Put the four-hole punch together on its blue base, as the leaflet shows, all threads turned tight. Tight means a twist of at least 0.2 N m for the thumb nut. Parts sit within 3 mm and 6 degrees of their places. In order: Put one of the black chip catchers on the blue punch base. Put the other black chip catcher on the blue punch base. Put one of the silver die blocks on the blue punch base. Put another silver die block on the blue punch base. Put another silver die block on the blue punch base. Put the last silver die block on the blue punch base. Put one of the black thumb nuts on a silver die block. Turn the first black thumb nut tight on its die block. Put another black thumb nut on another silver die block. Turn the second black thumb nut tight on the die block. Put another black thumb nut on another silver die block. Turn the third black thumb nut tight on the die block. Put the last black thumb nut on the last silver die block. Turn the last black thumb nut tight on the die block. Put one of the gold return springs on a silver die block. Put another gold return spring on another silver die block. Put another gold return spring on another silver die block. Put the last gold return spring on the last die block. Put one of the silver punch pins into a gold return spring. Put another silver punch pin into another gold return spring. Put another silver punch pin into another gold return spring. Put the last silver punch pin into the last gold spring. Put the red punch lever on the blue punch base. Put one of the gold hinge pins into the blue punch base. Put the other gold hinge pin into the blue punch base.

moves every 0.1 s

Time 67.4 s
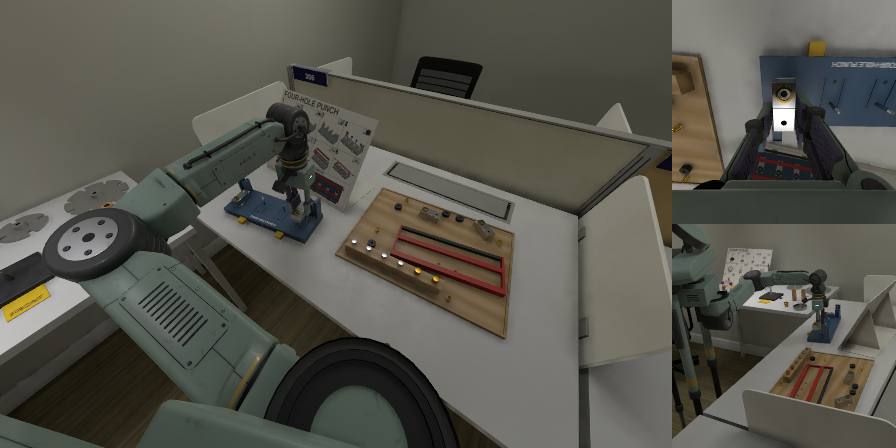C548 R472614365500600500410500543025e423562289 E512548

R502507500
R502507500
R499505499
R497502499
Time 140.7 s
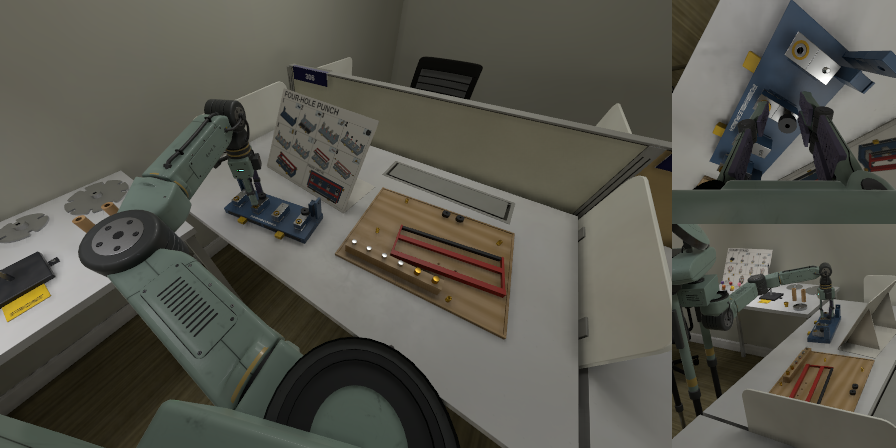C548 R432617383500600500488500599038e425567294 E512548

R521500498
R541500504
R535500507
R511500506e506497508
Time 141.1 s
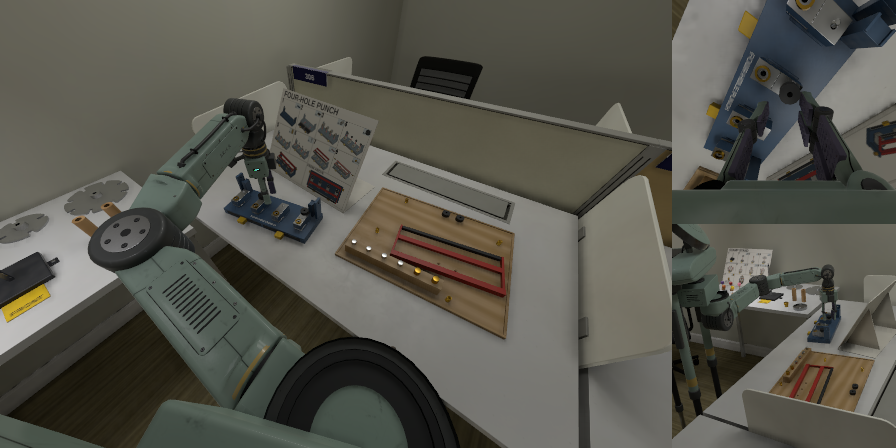C548 R443617384500600500488500599038e426568296 E512548

R479500501e500495500
R463500496
R470500492
R490500493
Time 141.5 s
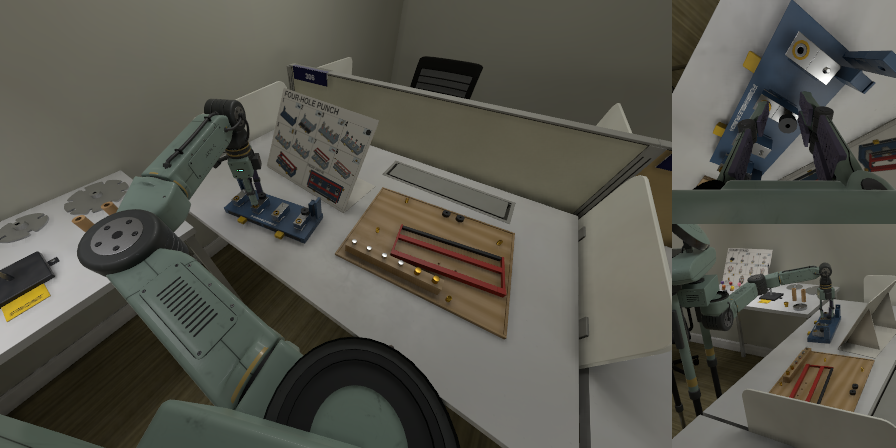C548 R432617383500600500488500599038e425567294 E512548

R521500499
R541500505
R535500506
R510500505
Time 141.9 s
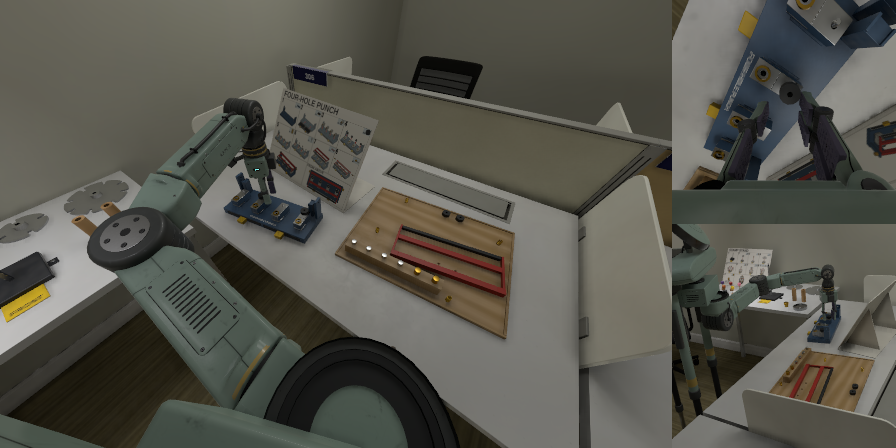C548 R443617384500600500488500599038e426568296 E512548

R479500501e499497498
R463500497e495497492
R469499493
R489500493
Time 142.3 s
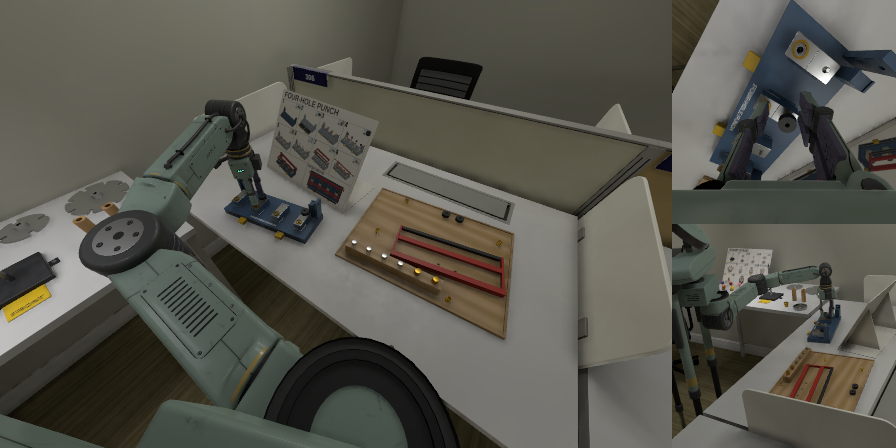C548 R432617383500600500488500599038e425567294 E512548

R520500498
R541500504
R536500507
R511500505
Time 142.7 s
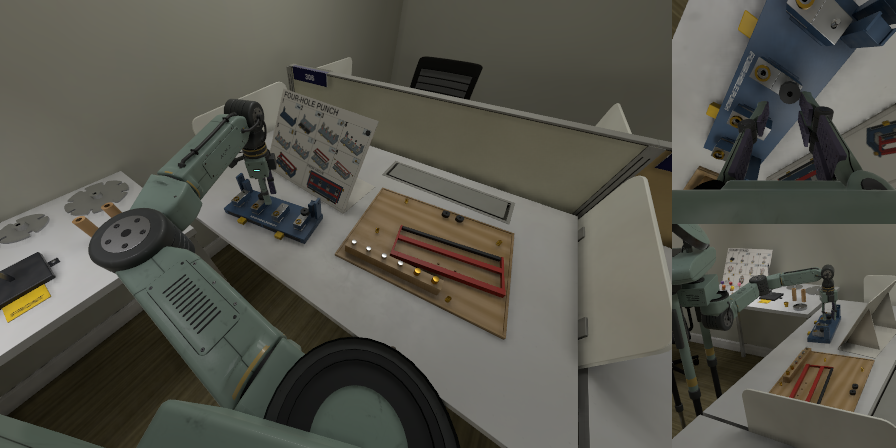C548 R443617384500600500488499599038e426568296 E512548

R479500501e500496500
R462500497
R468500493
R491500493
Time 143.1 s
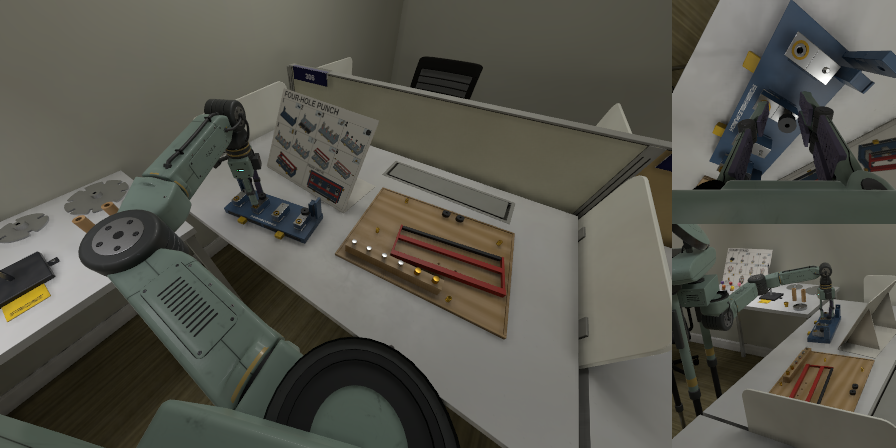C548 R432617383501600500488500599038e425567294 E512548

R521500498
R541500504
R535500506e508498512
R510499506
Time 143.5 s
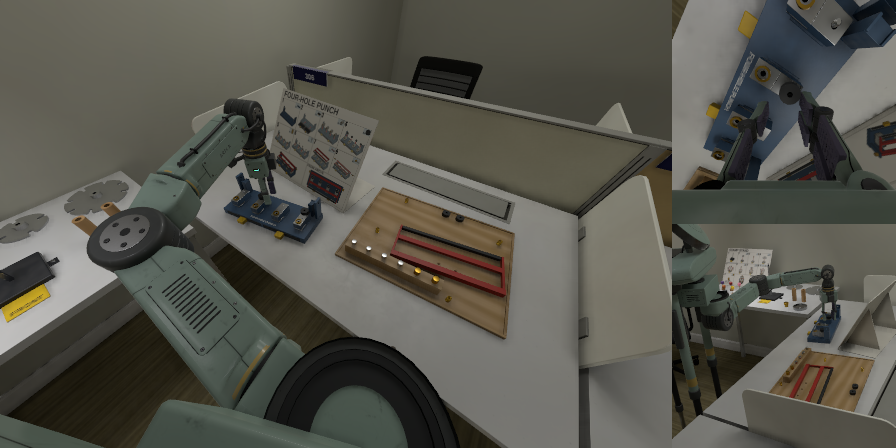C548 R443617384500600500488500599038e426567296 E512548

R479499501
R463500496
R468500493
R491500494
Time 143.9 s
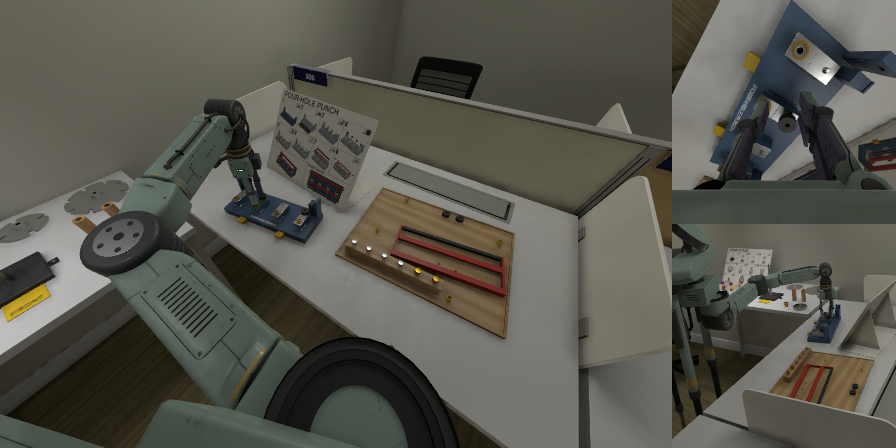C548 R432617383500600500488500599038e425568294 E512548

R521500498e500498500
R541501504e506497509
R536501506e508497512
R513500506
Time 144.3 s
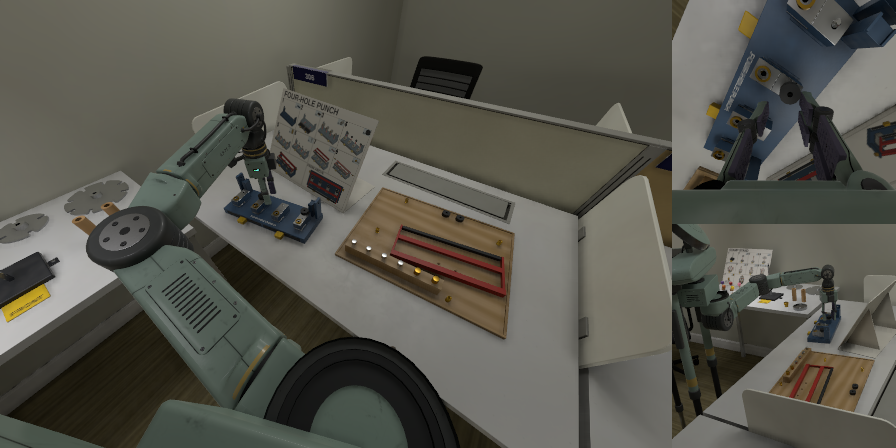C548 R443617384500600500488500599038e426567296 E512548

hold
hold
hold
R480500498
